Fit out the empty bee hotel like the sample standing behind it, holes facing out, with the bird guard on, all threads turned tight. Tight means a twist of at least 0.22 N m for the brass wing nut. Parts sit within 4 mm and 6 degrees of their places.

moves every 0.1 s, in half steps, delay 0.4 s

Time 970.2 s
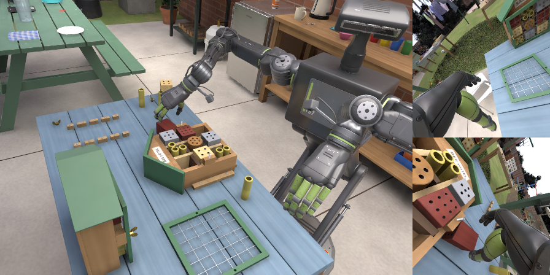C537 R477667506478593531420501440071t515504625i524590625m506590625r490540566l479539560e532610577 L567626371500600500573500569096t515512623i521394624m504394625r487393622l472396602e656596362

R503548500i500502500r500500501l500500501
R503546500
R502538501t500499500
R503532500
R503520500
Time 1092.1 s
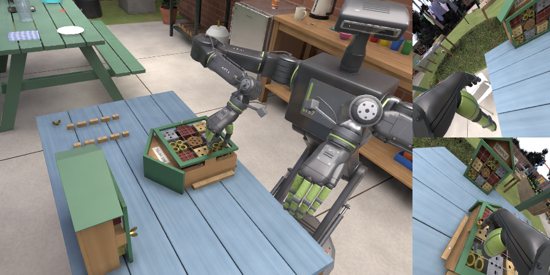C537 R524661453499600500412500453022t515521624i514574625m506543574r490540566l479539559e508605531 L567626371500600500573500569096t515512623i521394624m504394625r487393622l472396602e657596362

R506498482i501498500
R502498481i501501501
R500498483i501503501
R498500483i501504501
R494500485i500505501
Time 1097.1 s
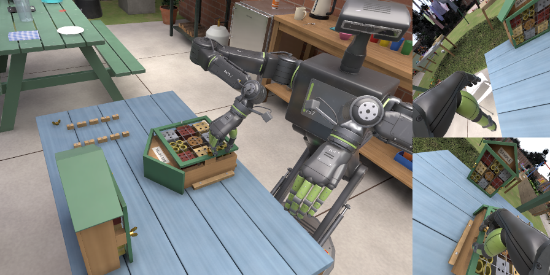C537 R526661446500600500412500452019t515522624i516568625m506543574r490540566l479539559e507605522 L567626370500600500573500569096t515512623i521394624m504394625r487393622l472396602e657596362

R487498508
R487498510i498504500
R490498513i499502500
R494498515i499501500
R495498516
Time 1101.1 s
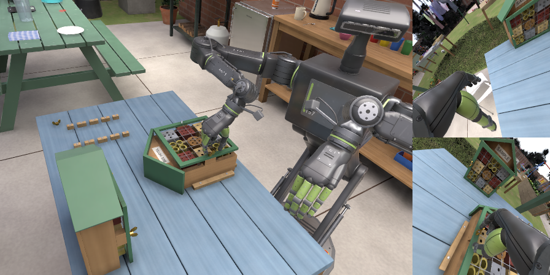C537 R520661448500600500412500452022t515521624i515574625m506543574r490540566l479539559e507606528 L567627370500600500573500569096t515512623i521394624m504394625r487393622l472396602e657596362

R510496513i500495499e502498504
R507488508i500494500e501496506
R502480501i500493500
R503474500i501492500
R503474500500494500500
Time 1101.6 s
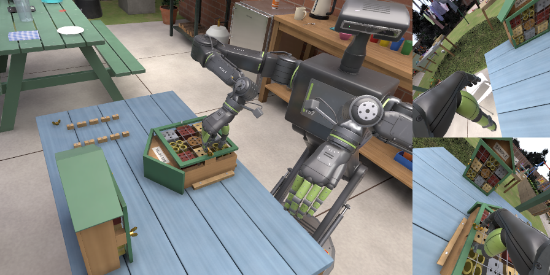C537 R520661452499600500412499453023t515521624i515576625m506543574r490540566l479539559e508605532 L567626371500600500573500569096t515512623i521394624m504394625r487393622l472396602e657596362

R501484496500460500500i501494499
R496494489500426500500i500501500
R494498488500410500500i500503500e518510566
R494500488500408500500e516504552
R494498488497412500500
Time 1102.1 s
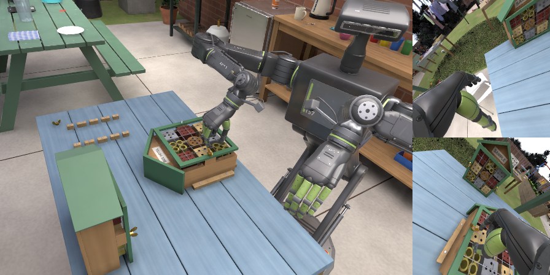C537 R520656452500600500415500448020t515521624i515569625m506543574r490540566l479539559e508604533 L567626371500600500573500569096t515512623i521394624m504394625r487393622l472396602e657596362

R495498486497416500500
R495498486497418500500
R497498488498426499500
R497498490500436500500
R499498494499458502500
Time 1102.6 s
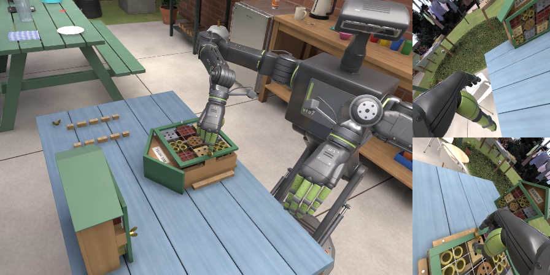C537 R519656449500600501478501403021t515522624i515572625m506543574r490540566l479539559e512606547 L567626371500600500573500569096t515512623i521394624m504394625r487393622l472396602e657596362

R501498498499482502500
hold
hold
hold
hold
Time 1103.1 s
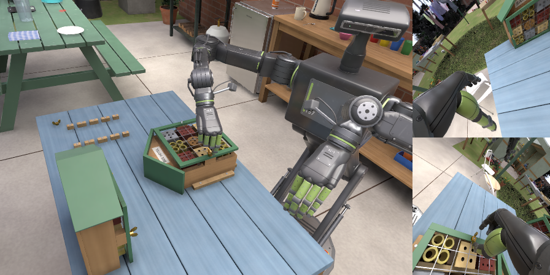C537 R517657446500600500531500405021t515522624i515572625m506543574r490540566l479539559e510609543 L567627371500600500573500569096t515512623i521394624m504394625r487393622l472396602e657596362

R502498501500480500500t500508500i500492500
R502498501500456500500t500505499i500496499e493502477
R503500502500434500500t501517496i502484496m500500498r500500498l500500498
R502498504500416500500t500504500i500496500m500501500r499500500l501500500
R502500504500410500500t499500501i499500501l500500501e486506429
R503498502499412502500t499497502i499502502m500500501r500500501l500500501
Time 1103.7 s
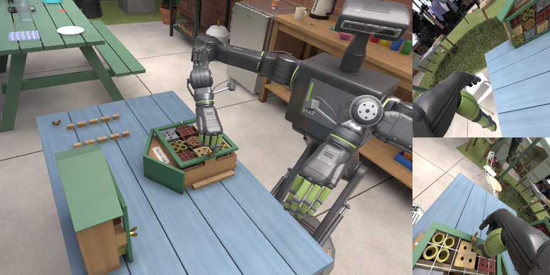C537 R518656446500600500537500407019t515523624i515570625m506543574r490540566l479539559e510609542 L567626371500600500573500569096t515512623i521394624m504394625r487393622l472396602e657596362

R503496502499430502500t500505499i500494499
R503498502500450500500t502521492i503479492m500500497r500501498l500500498
R502498501502470501500t501507498i501494498m500500499r500500499l501500500
R502498501502486501500t501512496i502490496m500500497r500500498l500501498
Rt500493503i499507503m500500501r500500501l500500501
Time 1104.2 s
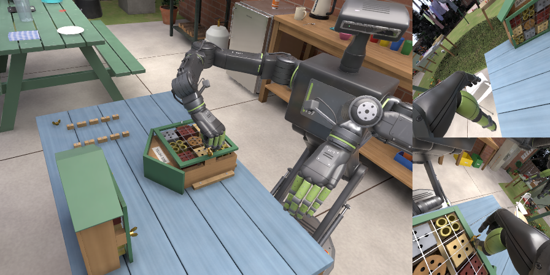C537 R517657447500600500589500455008t515530624i515563625m506544574r490540566l479539560e507610527 L567627371500600500573500569096t515512623i521394624m504394625r487393622l472396602e657596362

Rt500495502i499505502m500500499r500500499l500500499
R502500501500500500500t499491503i498509503m500500502r500500502l500500501
hold
Rl500500501
hold
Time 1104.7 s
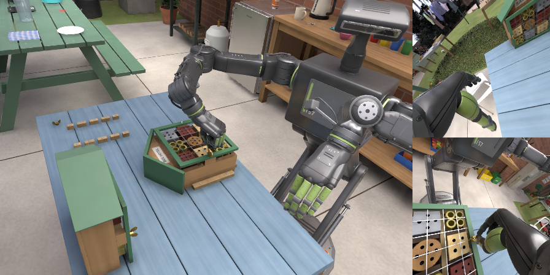C537 R518657447500600500598500480000t516541622i517553623m507544572r490540564l478540558e506611520 L567626371500600500573500569096t515512623i521394624m504394625r487393622l472396602e657596362

hold
R499502502
R496506502e500498500
R498512503e500500503
R499516502499502502500e500500503
R502516501499512502500e500508510
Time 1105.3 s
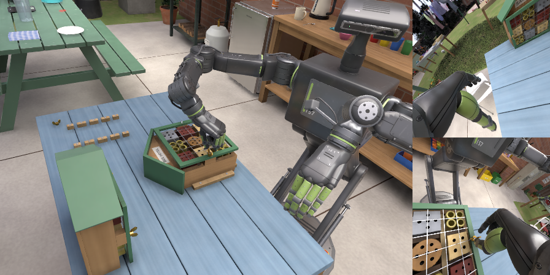C537 R518657447500600500598500480006t515532625i515561625m507544574r490540566l478539559e506611520 L567626371500600500573500569096t515512623i521394624m504394625r487393622l472396602e657596362

R502508501498524499500e500508520
R500504503498540499500e502504537
R502500501500554500500
R503498502500560500500
R502496501500560500500
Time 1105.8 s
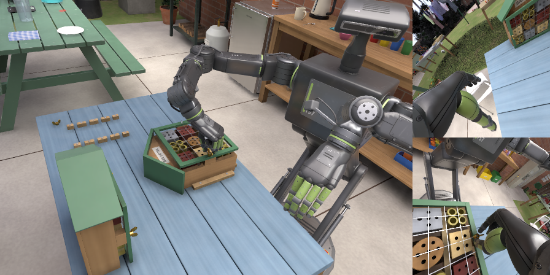C537 R517660447499600500597501476006t515532625i515561625m507544574r490540566l478539559e506612521 L567627371500600500573500569096t515512623i521394624m504394625r487393622l472396602e657596362

R502496501498560499500
R500496500498562499500t502501500e512488547
R500498500500562500500
R500498503500562500500
R499498502500568500500
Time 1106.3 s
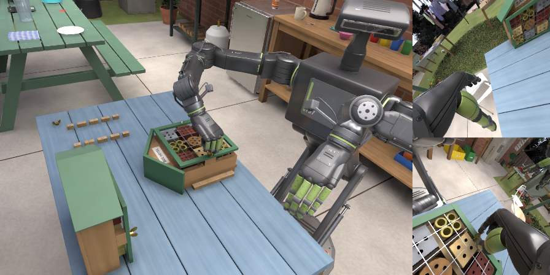C537 R517661447500600500576500435006t514531625i515562626m507544574r490540566l478539559e507612534 L567626371500600500573500569096t515512623i521394624m504394625r487393622l472396602e657596362

R499498502500574500500
R500498500500564500500t502501499i500498499
R499498502500548500500
R499498502500540500500
R499498502500538500500t503502500
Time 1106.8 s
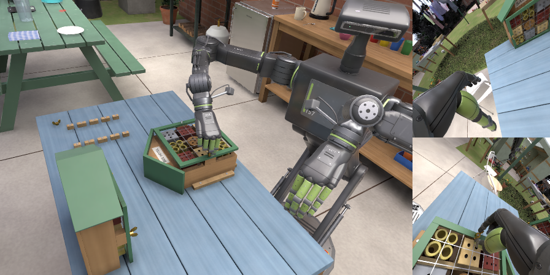C537 R517661447500600500527500404006t514532625i516563626m507544574r490540566l478539559e511610544 L567626371500600500573500569096t515512623i521394624m504394625r487393622l472396602e657596362

R498498503500538500500t502504499i500496499
R498498503500540500500t503511497i501491497m500500498r500500497l501500498e497490490
R498498503502540501500t503517495i502485495m500500497
R498498503502540501500m500500497r500500497l501501497
R498498503500540500500t504513496m500500497r500500497
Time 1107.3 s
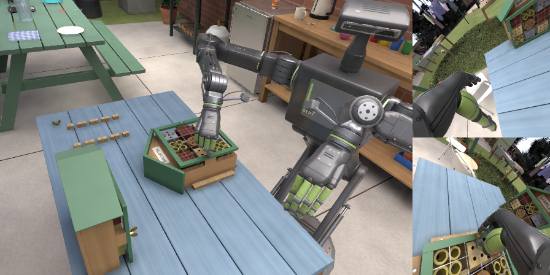C537 R517661447500600499482499402007t514531624i516562625m507544574r490540566l478539559e511609546 L567627370500600500573500569096t515512623i521394624m504394625r487393622l472396602e656597362

R498498506500540500500t505510497i500488496m500500497r500500497l501500498
R498498506503540500500t506507499i500490497m500500497r500500497l500500498
R498498506503540500500t506505499i499492497m500500497r500500497l500500498
R497498508503540500500t506503500i499494498m500500497l500500498
R497498508503540500500t507501500i499496499m500500497r500501498l500501498e493488462
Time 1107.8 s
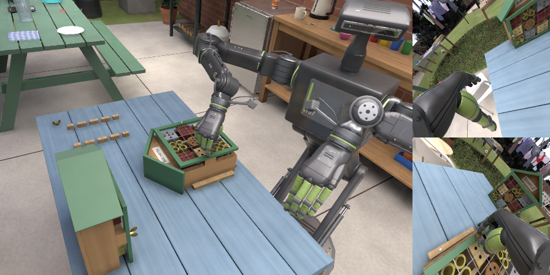C537 R517661447500600499449499414000t510537622i518560625m507544571r490540563l479540556e510607543 L567627370500600500573500569096t515512623i521394624m504394625r487393622l472396602e657596362

R497498508504540501500t507500500i499498499l500501499e492486461
R498498509504540501500t508499501m500500501r499501500l500500501e494490455
R497500510502542501500t508499501i498499500m500500503r500501502e495492456
R497500510502540501500t508499501i498500500m500500504r500500503l500499503
R497498510504526501500t509499501m500500504r500500503
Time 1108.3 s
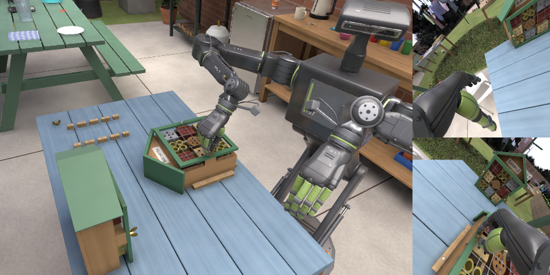C537 R517661446500600498423499436000t508536623i517560625m507544566r490540559l479540553e508606535 L567627370500600500573500569096t515512623i521394624m504394625r487393622l472396602e657596362

Rr500499503l501499503
Rt510498501i498501500m500500502
Rm500500502r500500502
R499498504500500500500l500500501
Rt509499502
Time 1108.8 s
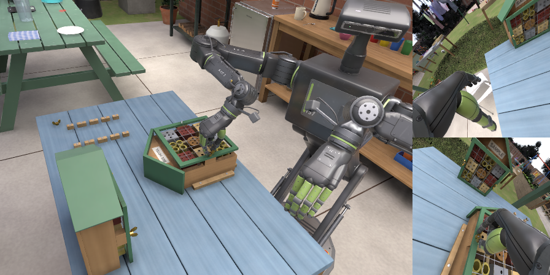C537 R517661446500600498408499462001t506535623i518559625m507544569r490541561l478540555e507604526 L567627370500600500573500569096t515512623i521394624m504394625r487393622l472396602e657596362

Rr500500501
R501498506
R502498501500500500500
hold
hold
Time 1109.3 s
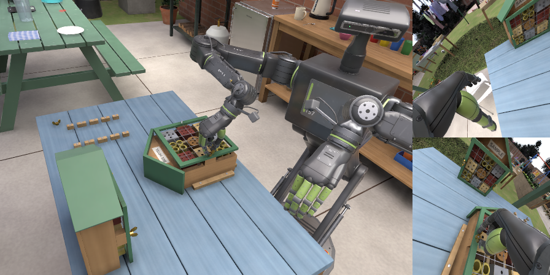C537 R517661446500600497408499461002t506534623i518559625m507544572r490541564l479539558e507604526 L567626371500600500573500569096t515512623i521394624m504394625r487393622l472396602e657596362

hold
R500498503502500501500i499501500m500500501
R500500507506492502500t510499501i499502500
R499500512506478502500t508498500i498504500r500500501l500500501
R499498512503468502500t507496500i498506500m500500502
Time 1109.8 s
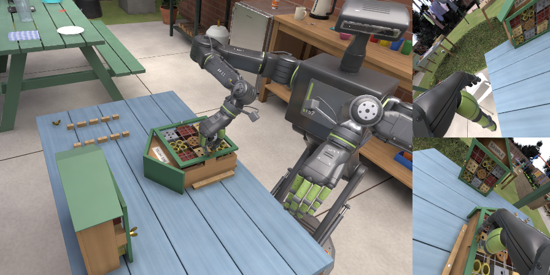C537 R517661446501600496408499460003t505533623i517560625m507544572r490541564l479539558e507604526 L567626371500600500573500569096t515512623i521394624m504394625r487393622l472396602e657596362

R497496510502466501500t506495501i498506501r500500502l500500501
R497490508500470500500t507495501i498506501
R496482505500476500500i497506501
R496478505500484500500t505498500
R498474506500490500500t501500500
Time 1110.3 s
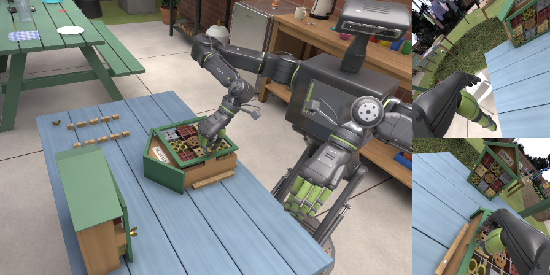C537 R517661446500600500417499444007t510530624i517562625m507544574r490541565l478539559e508605530 L567627370500600500573500569096t515512623i521394624m504394625r487393622l472396602e657596362

R492472511500498500500t499501500i500500499
R478472526500508500500t498501500i501498500e509490527
R451482551500520500500e516502552
R428492576500530500500i500499500e524512571
R414498588500534500500
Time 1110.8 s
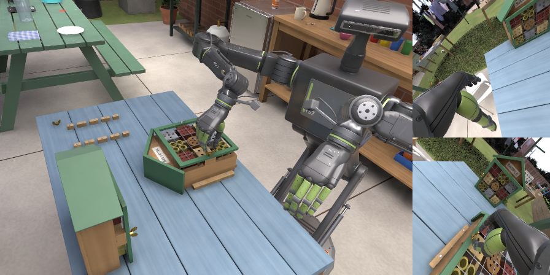C537 R517656448500600500428500431015t517526624i514568626m507544575r490541566l478539559e509605537 L567626371500600500573500569096t515512623i521394624m504394625r487393622l472396602e657596362

R412498589500536500500
R414498588500536500500
R414498588502536501500
R415498586502536501500
R415496586499536502500
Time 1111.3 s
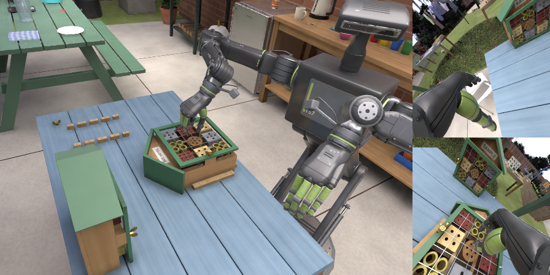C537 R499654465500600500414500449013t515527624i515566625m507544575r490541566l478539559e514606552 L567626371500600500573500569096t515512623i521394624m504394625r487393622l472396602e657596362

R415496586499536502500
R416498587502534501500
R415498586502534501500
R415496586500536500500
R415496586500536500500
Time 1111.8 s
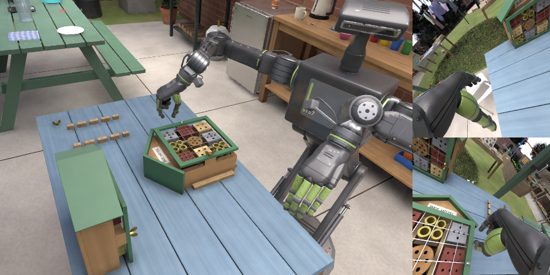C537 R476654488500600499402500481013t515527624i515566625m507544575r490541566l478539559e522612566 L567626371500600500573500569096t515512623i521394624m504394625r487393622l472396602e657596362

R415496586500536503500
R416496584500536503500
R416496584502534501500e484488478 Le500500500
R416498584502534501500e479484469
R418498581500534503500
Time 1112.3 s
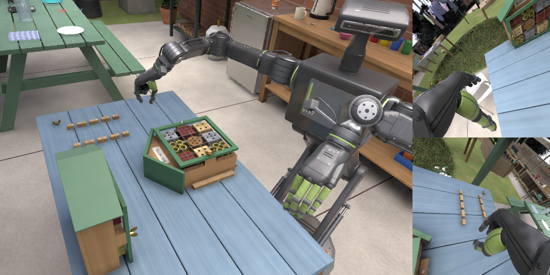C537 R452654512501600499401501514013t515527624i515566625m507544575r490541566l478539559e524613569 L567626371500600500573500569096t515512623i521394624m504394625r487393622l472396602e657596362

R430506570500530503500
R446510552500524503500
R471510528
R492506507502504501500
R501502498
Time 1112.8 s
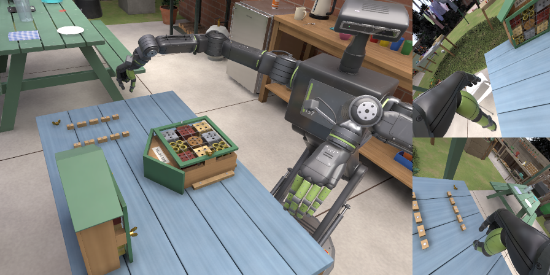C537 R429654535501600499410501544013t515527624i515567625m507544575r490541566l478539559e519611562 L567626371500600500573500569096t515512623i521394624m504394625r487393622l472396602e657597362

R502498497
hold
hold
hold
hold
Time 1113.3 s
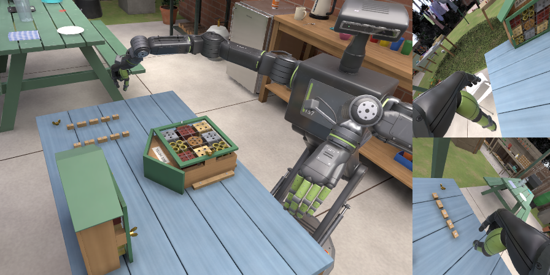C537 R423657540500600500414500552013t515527624i515567625m507544575r490541566l478539559e516610557 L567626371500600500573500569096t515512623i521394624m504394625r487393622l472396602e657597362

R504496498
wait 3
R503496500 B499498501
B497493505
B495486510
R502498504 B492478516
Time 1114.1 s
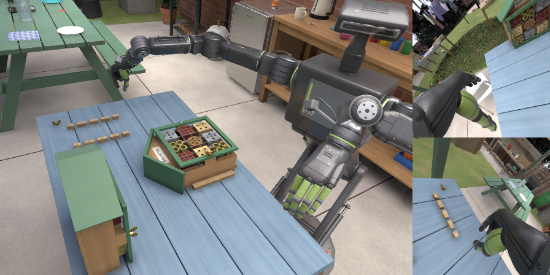C537 R423657540500600500414500552013t515527624i515567625m507544575r490541566l478539559e516610557 L567626371500600500573500569096t515512623i521394624m504394625r487393622l472396602e657597362

B489470521
B487463526
B485457530
B484452533
B482448537
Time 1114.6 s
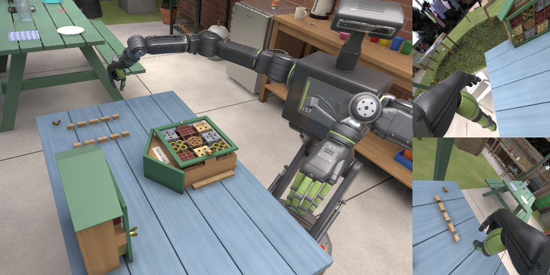C537 R420656539500600500413500549013t515527624i515567625m507544575r490541566l478539559e512610559 L568627374500600500571500571096t515512623i521394624m504394625r487393622l472396602e658597368

B481444540
B480441542
B480438544
B479437544
B479438544
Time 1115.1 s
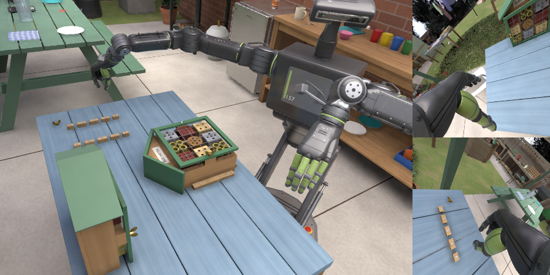C537 R402657537500600500407500537013t515527624i515567625m507544575r490541566l478539559e493610567 L571626392500600500561500579096t515512623i521394624m504394625r487393622l472396602e660597395

B480439543
B481441542
B481443540
B482448538
B483452534
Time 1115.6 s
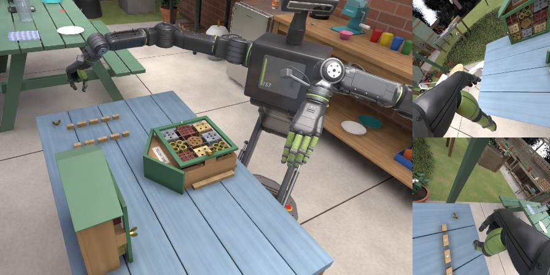C537 R380657530500600500402500522013t515527624i515567625m507544575r490541566l478539559e466610575 L570626415500600500547500588096t515512623i521394624m504394625r487393622l472396602e658597431

B485458530
B487464526
B490471521
B492478516
B495485510
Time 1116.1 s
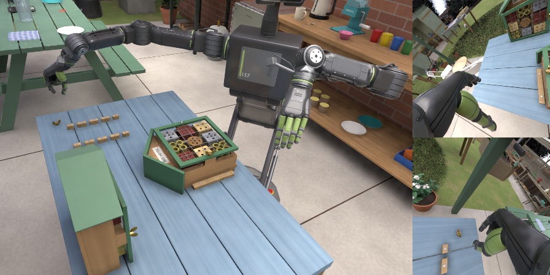C537 R363657521500600500400500508013t515527624i515567625m507544575r490541566l478539559e440610577 L567626434500600500534500594096t515512623i521394624m504394625r487393622l472396602e652597464

B497493505
hold
hold
hold
hold
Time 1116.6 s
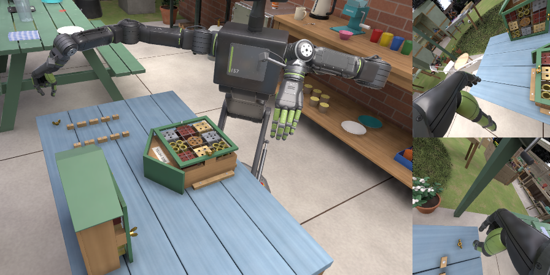C537 R356657516500600500400500501013t515527624i515567625m507544575r490541566l478539559e428610577 L565626443500600500528500596096t515512623i521394624m504394625r487393622l472396602e647597480

hold
hold
hold
hold
R504520498i500499500
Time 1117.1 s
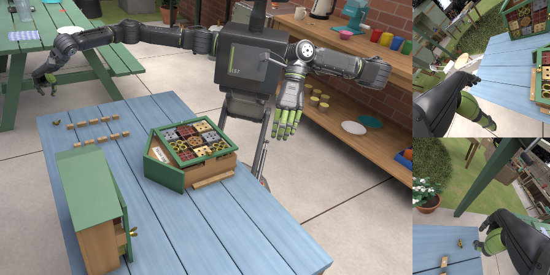C537 R356657516500600500400500501013t515527624i515567625m507544575r490541566l478539559e427610578 L565626442500600500528500596096t515512623i521394624m504394625r487393622l472396602e647597480

R504546495500498500500
R501570496t500501500
R500578497
R503564500
R504540501
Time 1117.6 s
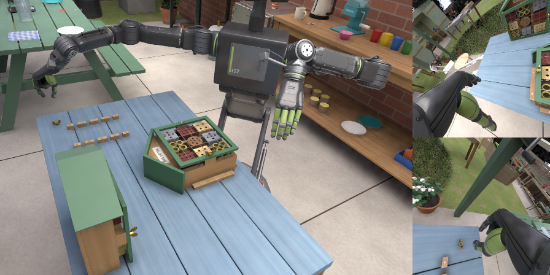C537 R356660516500600500400500501013t515527624i515566625m507544575r490541566l478539559e427611577 L565626443500600500528500596096t515512623i521394624m504394625r487393622l472396602e647597480

R503520502
R503510502
R502504501
L502498501
hold
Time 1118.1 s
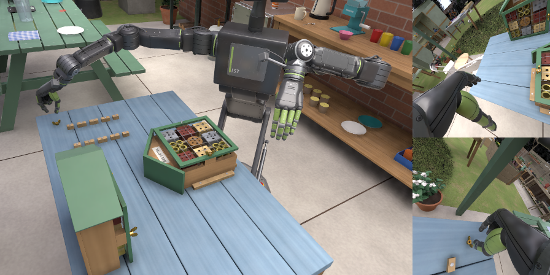C537 R356677515500600500400500500012t516528624i515566625m507544575r490541566l478539559e427615576 L565626443500600500528500596096t515512623i521394624m504394625r487393622l472396602e647597480

hold
hold
R503500502
R503504502
R505506504500498500500
R506508502
